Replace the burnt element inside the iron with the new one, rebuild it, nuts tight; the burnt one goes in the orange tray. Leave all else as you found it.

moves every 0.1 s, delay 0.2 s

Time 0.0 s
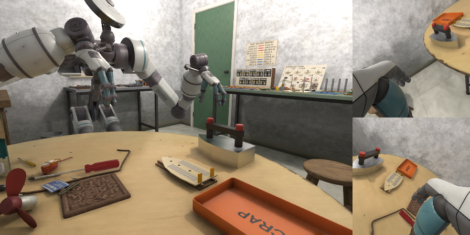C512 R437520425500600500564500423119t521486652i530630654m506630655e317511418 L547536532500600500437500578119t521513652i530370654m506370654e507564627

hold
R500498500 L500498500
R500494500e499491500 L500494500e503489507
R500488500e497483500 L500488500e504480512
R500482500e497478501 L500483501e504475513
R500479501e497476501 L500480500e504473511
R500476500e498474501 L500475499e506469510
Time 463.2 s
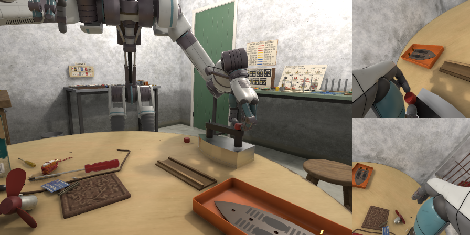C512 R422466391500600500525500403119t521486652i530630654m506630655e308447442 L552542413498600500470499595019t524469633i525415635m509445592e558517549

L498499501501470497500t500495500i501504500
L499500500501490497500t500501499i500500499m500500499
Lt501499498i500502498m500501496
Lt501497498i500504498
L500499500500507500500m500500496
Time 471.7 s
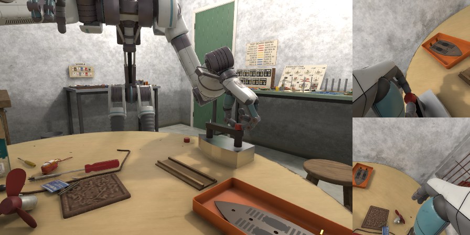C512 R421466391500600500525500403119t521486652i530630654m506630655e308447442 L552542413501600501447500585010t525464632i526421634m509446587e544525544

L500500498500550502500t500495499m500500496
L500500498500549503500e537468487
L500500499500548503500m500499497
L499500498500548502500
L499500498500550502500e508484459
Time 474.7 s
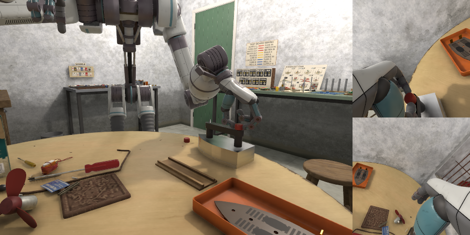C512 R421466391500600500525500403119t521486652i530630654m506630655e308447442 L551542413499600499416500554010t524464634i526421636m509446592e527531536

L501500500501522500500t501495498i501505499m500500496
L501500499500544500500t500495499m500500496
L502500499499554500500m500500496
L502500499499555501500m500500496
L501500499500553502500t501494499i501505499m500500496
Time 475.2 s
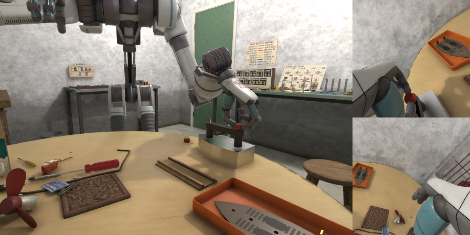C512 R421466391500600500525500403119t521486652i530630654m506630655e308447442 L552542413501600501437500578010t524464632i526421634m509446586e537528542

L500500498500552502500m500500496
L500500498500551503500e546464493
L500500499500550503500m500499498
L500500499500549503500e523476473
L500500499500550502500
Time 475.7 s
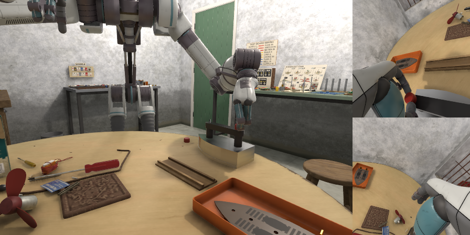C512 R422466391500600500525500403119t521486652i530630654m506630655e308447442 L552542412502600501531498595009t524463633i527421635m509447580e568509547

L499500498500551502500m500498499
L499500499501553501500
L498500499501556501500t500496498
L499500499501542501500t500498499i500503499m500501500
L500500500502520501500t501500500i500500501m500501501
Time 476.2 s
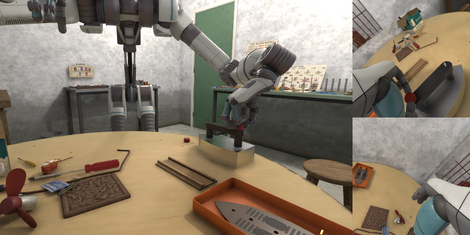C512 R422466391499600500525500403119t521486652i530630654m506630655e308447442 L551542412501600499595499530010t524462633i527420635m509444579e576498527

L500499500501506500500t500501500i500499500
L500500500501502500500
L501501501501484500500t499501500i500499499
L502501500500459500500t500502500i500498499e502515540
L502501502499447500500t500505500i500496500
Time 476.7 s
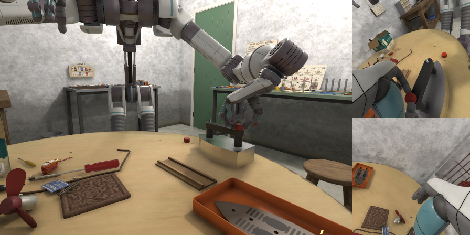C512 R422466391500600500525500403119t521486652i530630654m506630655e308447442 L551542411500600499600500491012t525464633i526419636m509445579e575494515

L502499503499447500500t500504500
L501499502499448500500m500501504e491521548
L500500501499449500500i499499500m500501508e473533540
L500501502499450499500i499500500m500502509e466535533
L500499502498450499500m500500508
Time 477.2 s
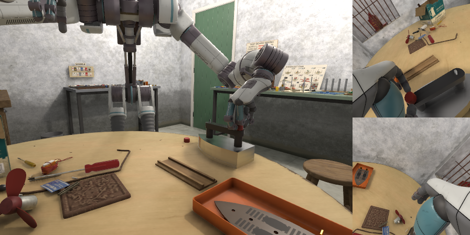C512 R422466391500600500525500403119t521486652i530630654m506630655e308447442 L552542412500600501571499571018t524468633i526415635m509445580e574503538

L500499502498449499500m500499506e457534515
L500500502499447498500
L499500501500446498500
L499499501500445498500t500496500i500503500
L499499501500442498500t500493500i501507500
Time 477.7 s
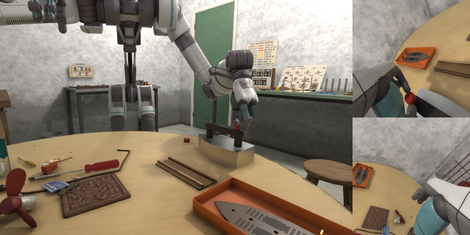C512 R422466391500600500525500403119t521486652i530630654m506630655e308447442 L552543413499600501483499599018t524468633i525415635m509446592e552521548

L498499501501453497500t500490500i501510500
L498499500501476497500t500501500i500500499
L500499500501492498500t501500499i500499499m500500498
L501500500501497499500t502498497i501501497m500501496
L500500500501511499500i501503498
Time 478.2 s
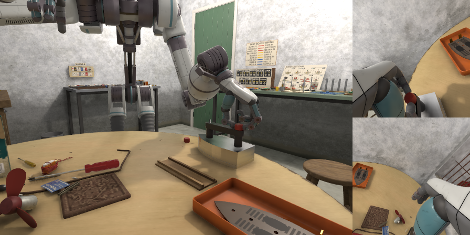C512 R421466391500600500525500403119t521486652i530630654m506630655e308447442 L552542413499600500416499554011t523464634i526421636m509445592e524532535

L501500499500536500500t501494498i501505499m500500496
L502500498500552500500m500500496e561480536
L502499499499555501500t500495499m500500496
L502500499499554502500t500494499i500504499m500500496
L501500498500553502500i501505498m500500496
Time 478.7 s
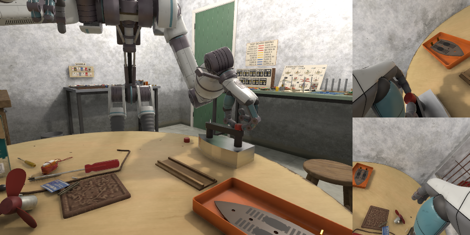C512 R421466391500600500525500403119t521486652i530630654m506630655e308447442 L552543413502600501445500584010t525464632i527421634m509446587e538528543

L500499498500552502500m500500496e551463498
L500499498500551503500m500500496
L500500498500550503500e529473477
L500500498500551503500m500499498
L499499498500553503500
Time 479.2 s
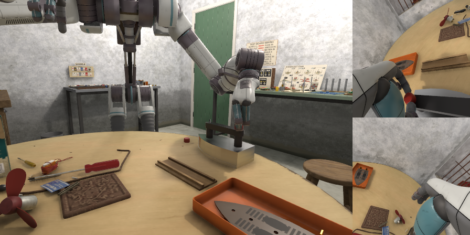C512 R422466391500600500525500403119t521486652i530630654m506630655e308447442 L552543412503600501540498592009t524463633i527421634m509446581e568509545

L499499498501555502500e506481449
L498499499501557501500
L498498499501548501500
L499498499501526501500
hold
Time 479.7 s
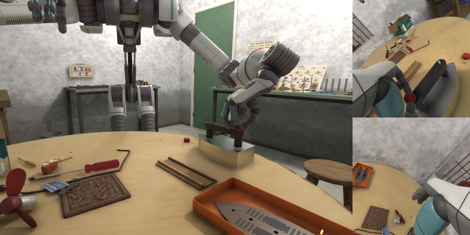C512 R422466391499600500525500403119t521486652i530630654m506630655e308447442 L551543412501600499599499516010t524463633i527421634m509445579e574499522

hold
hold
hold
hold
hold
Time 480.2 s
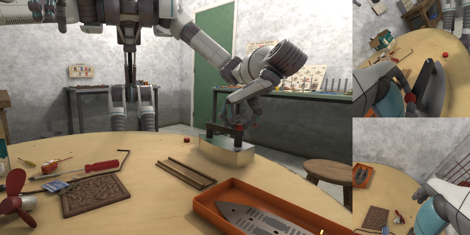C512 R422466391500600500525500403119t521486652i530630654m506630655e308447442 L551542412500600499600500494010t525463633i527421635m509445579e573496515

hold
L500499499500501500500t500497499i500503499
L500499499501502500500t500499500i500501500
L500499500501502500500t500501500i500499500
L500499500500498500500
L501500500500477500500t500501499i500499499
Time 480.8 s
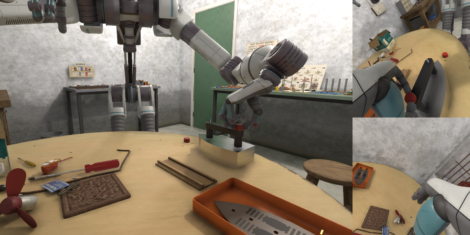C512 R422466391500600500525500403119t521486652i530630654m506630655e308447442 L551542411500600500600500492010t525463633i526420635m509445579e573496515

L502501501500454500500t500501500
L502501503500445500500t500505501i500496500
L502499503499445500500t500505501e496519554
L501499502498447500500t500503500m500500502
L500500501498449500500i499499500m500501507
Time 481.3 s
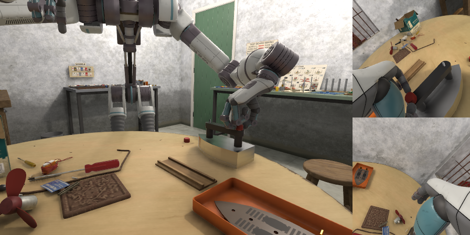C512 R422466391500600500525500403119t521486652i530630654m506630655e308447442 L551542412501600501589499545014t525466634i527418635m509445579e574501529

L500500501499451499500m500502509e477524531
L500500502499451499500m500501509
L500500502499450499500m500500507e456535511
L500500502499448498500m500499505
L499500502500447498500t500498500
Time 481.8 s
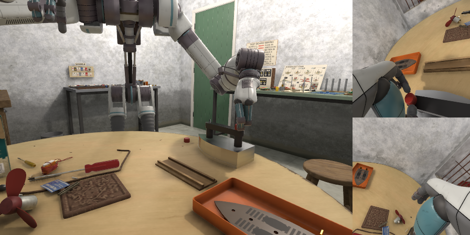C512 R422466391500600500525500403119t521486652i530630654m506630655e308447442 L552542412499600501515499599018t525469634i526415635m509447588e564512548

L498500501500444498500t499495500i500504501
L498500501500443497500t500492500i501507501
L498499501501460497500t500490499i501510500
L498499500501482498500t500501499i500500499
L500500500501494498500t501500498i500500498m500500497
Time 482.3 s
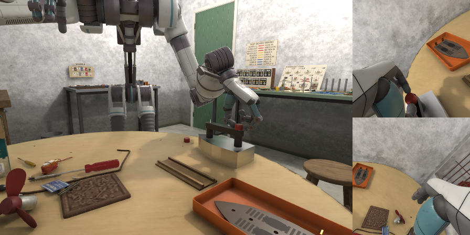C512 R422466391500600500525500403119t521486652i530630654m506630655e308447442 L552542413498600499424499565013t524465634i526419636m509446592e533530539

L500500500501499499500t502497497i501502497m500501496
L501500499501519499500t501496498
L501500498500543500500t501494499i501505499m500500496e549485532
L502500499500554500500m500500496
L502500500499555501500t500495499m500500496
